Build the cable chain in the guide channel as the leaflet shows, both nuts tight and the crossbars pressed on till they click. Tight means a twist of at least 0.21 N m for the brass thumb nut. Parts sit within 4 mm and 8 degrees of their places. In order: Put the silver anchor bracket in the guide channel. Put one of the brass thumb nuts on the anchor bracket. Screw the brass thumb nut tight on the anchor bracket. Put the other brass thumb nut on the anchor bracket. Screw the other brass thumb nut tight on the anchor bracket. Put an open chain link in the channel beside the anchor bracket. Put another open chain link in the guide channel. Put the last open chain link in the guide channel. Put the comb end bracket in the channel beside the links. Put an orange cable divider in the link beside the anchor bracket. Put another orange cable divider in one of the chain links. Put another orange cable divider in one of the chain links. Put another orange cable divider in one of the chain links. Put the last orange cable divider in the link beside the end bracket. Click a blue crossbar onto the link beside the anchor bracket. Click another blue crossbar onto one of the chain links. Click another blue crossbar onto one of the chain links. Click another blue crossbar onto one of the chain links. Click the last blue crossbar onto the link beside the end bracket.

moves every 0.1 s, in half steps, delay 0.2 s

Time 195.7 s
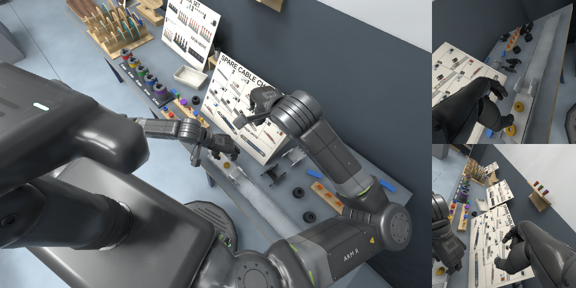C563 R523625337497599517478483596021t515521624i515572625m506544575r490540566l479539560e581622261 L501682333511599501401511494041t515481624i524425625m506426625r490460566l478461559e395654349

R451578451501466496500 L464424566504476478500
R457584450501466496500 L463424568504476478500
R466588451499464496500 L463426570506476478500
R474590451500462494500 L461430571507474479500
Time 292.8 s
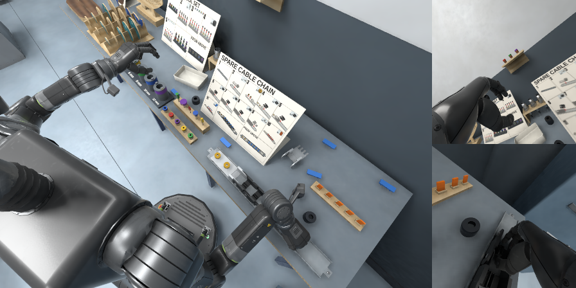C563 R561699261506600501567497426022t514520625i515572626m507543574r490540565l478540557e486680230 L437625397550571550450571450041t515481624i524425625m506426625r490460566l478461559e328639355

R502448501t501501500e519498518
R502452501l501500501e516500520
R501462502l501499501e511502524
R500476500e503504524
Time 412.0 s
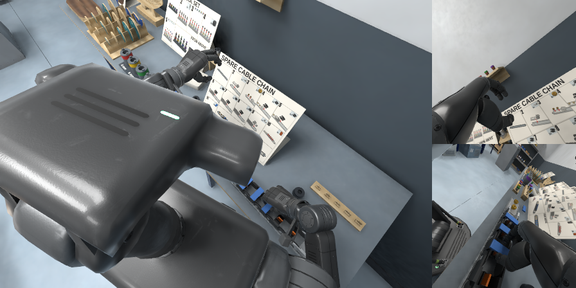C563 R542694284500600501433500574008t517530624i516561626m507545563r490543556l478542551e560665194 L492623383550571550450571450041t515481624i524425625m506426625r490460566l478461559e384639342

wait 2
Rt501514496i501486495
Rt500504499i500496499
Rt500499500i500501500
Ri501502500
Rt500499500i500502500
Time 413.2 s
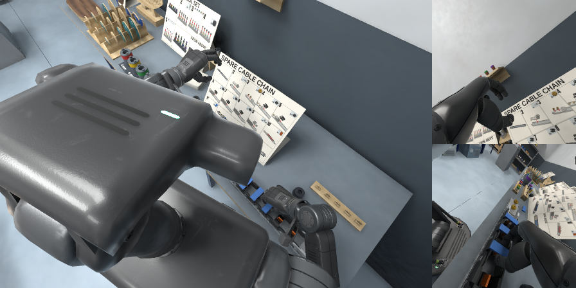C563 R542694284500600501433500574017t516524624i516568626m507545564r490542557l478541551e560665194 L492623383550571550450571450041t515481624i524425625m506426625r490460566l478461559e384639342

R502496499m500500507
R502486499m500500502r500500502l500500503
R503472503500502500500m500501502r500500502
R508456514501510502500r500500502l500500502
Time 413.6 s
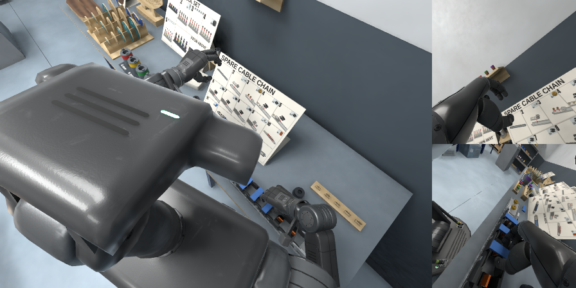C563 R542693284500600501433500574020t515522624i515571626m507543572r490541562l479540557e561665194 L492623383550571550450571450041t515481624i524425625m506426625r490460566l478461559e384639342

R516444529499524502500r500500502
R531442552499538502500r500500502
R543448565499550504500e507528579
R550460561499556504500e496526569
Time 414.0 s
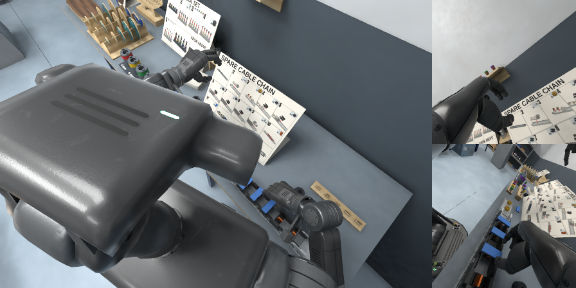C563 R544684288500600501442499582020t515522624i515571626m507544574r490541565l478539559e564668202 L492623383550571550450571450041t515481624i524425625m506426625r490460566l478461559e384639342

R551472548499556504500e490520553
R552486529499556504500
R554496514499556504500
R561504502501558504500
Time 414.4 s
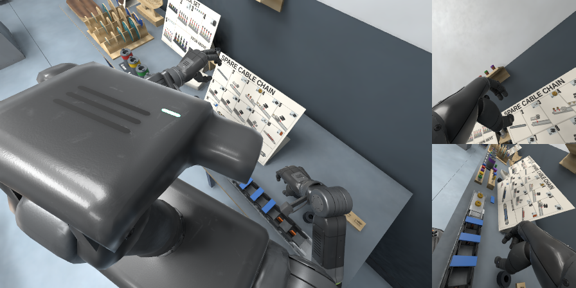C563 R553676299497600501474499596020t515522624i515571626m507544574r490541566l478539559e563671212 L492623384550571550450571450041t515481624i524425625m506426625r490460566l478461559e384639342

R568510498503556503500
R567516496503552503500
R560518498501544502500
R537516500501530502500
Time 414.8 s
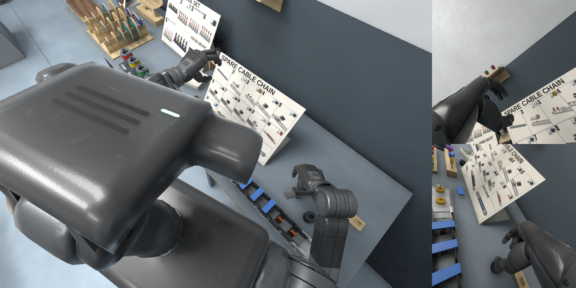C563 R565677301494600503515498599020t515522624i515571626m507544574r490541566l478539559e558674213 L492623384550571550450571450041t515481624i524425625m506426625r490460566l478461559e384639342

R517510502500514500500
hold
R500500500499502498500
hold
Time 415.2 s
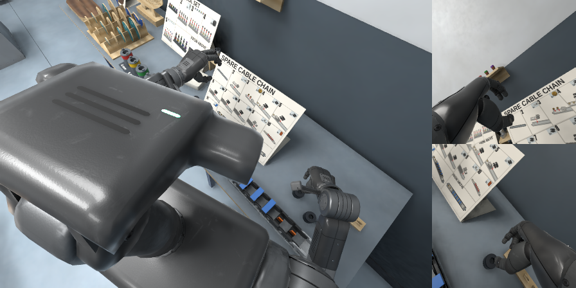C563 R574680301493600505537498593020t515522624i515571626m507544574r490541566l478539559e555675212 L492623384550571550450571450041t515481624i524425625m506426625r490460566l478461559e384639342

R500500500500500500500
R500500500
B500505500
B500513500
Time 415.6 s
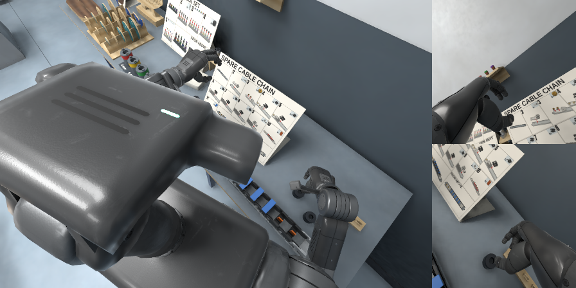C563 R573680301493600505538498593020t515522624i515571626m507544574r490541566l478539559e554675212 L492623384550571550450571450041t515481624i524425625m506426625r490460566l478461559e384639342

B500522501
B500531501
B500538501
B501545501
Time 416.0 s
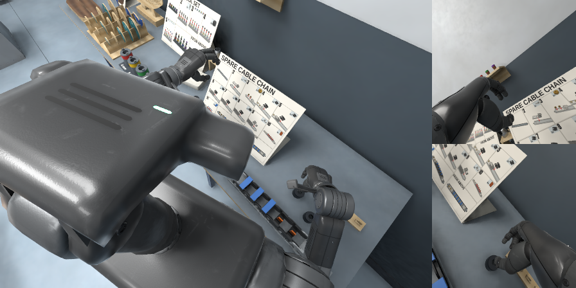C563 R569681304493600505537498593020t515522624i515571626m507544574r490541566l478539559e547675217 L487623386550571550450571450041t515481624i524425625m506426625r490460566l478461559e376638345

B501552501
B500556501
B500560501
B500562502
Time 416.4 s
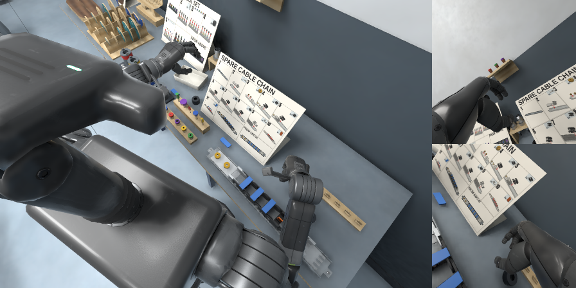C563 R551680314493600505537498593020t515522624i515571626m507544574r490541566l478539559e529675227 L469623397550571550450571449041t515481624i524425625m506426625r490460566l478461559e358639356

B501564502
B501564502
B500564501
B500562501
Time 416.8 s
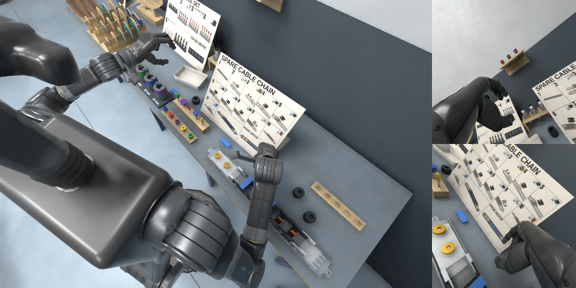C563 R527680328493600505537498593020t515522624i515571626m507544574r490541566l478539559e506675241 L445623410550571550451571449041t515481624i524425625m506426625r490460566l478461559e334639369

B500558501
B500553501
B500547501
B501541501
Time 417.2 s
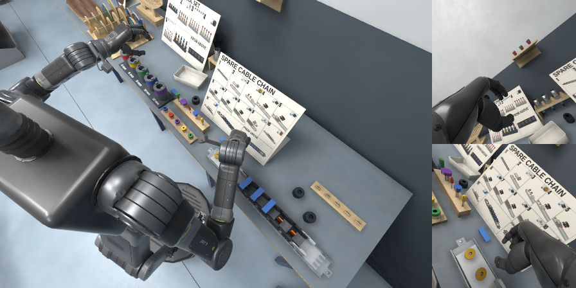C563 R504680341494600505536498593020t515522624i515571626m507544574r490541566l478539559e484675253 L421623423550571550451571449041t515481624i524425625m506426625r490460566l478461559e312639380

B501534501
B500526501
B500517501
B500509500
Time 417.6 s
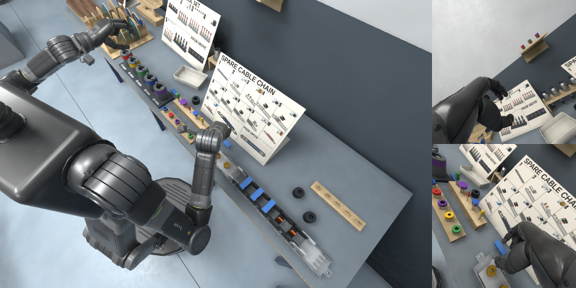C563 R489680350494600505536498593020t515522624i515571626m507544574r490541566l478539559e471675261 L407623431550571550451571449041t515481624i524425625m506426625r490460566l478461559e299639388

hold
hold
hold
hold
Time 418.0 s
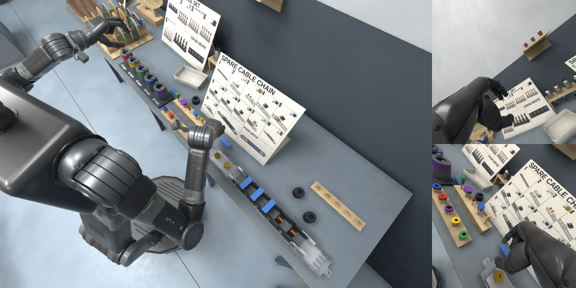C563 R487680351493600505536498593020t515522624i515571626m507544574r490541566l478539559e469675262 L404623432549571551451571449041t515481624i524425625m506426625r490460566l478461559e297639389

hold
hold
hold
hold
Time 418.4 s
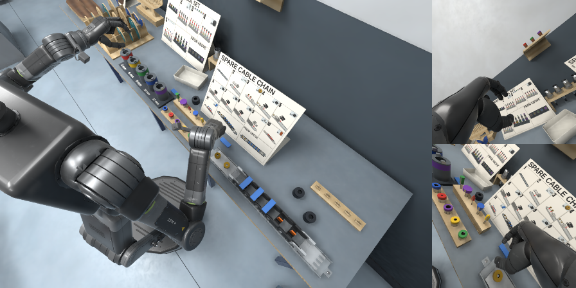C563 R487680351493600505536498593020t515522624i515571626m507544574r490541566l478539559e469675262 L404623432549571551451571449041t515481624i524425625m506426625r490460566l478461559e296639389

R507500502500504500500
R516504506500510500500
R537518515501520502500
R556534522501530504500
